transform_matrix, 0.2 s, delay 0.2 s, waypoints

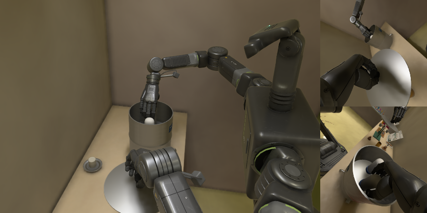R 472 -271 209, 0 0 -100, -6 100 0, 51, tips 15 14 124, 22 80 126, 4 80 126, -12 80 122, -28 82 109. L 392 204 307, 34 -1 -94, -20 98 -8, 18, tips 14 -32 124, 22 -64 126, 4 -66 125, -12 -60 122, -28 -63 110. Base. Camera 255 658 854, 17 -83 -54, -97 -22 4
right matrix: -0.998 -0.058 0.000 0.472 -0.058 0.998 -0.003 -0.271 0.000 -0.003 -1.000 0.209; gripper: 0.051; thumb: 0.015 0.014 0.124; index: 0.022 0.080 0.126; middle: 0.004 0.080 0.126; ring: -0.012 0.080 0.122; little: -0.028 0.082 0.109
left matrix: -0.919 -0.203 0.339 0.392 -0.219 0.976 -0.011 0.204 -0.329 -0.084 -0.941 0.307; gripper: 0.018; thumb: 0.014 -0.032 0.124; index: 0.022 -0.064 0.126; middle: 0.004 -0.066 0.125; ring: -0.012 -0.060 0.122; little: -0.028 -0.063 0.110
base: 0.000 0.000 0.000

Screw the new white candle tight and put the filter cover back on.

right matrix: -0.563 -0.826 0.008 0.474 -0.826 0.563 -0.003 -0.273 -0.003 -0.008 -1.000 0.209; gripper: 0.052; thumb: 0.015 0.013 0.124
left matrix: -0.919 -0.202 0.339 0.392 -0.219 0.976 -0.012 0.204 -0.329 -0.085 -0.941 0.308; gripper: 0.004; thumb: 0.015 -0.043 0.121; index: 0.021 -0.054 0.123; middle: 0.004 -0.064 0.125
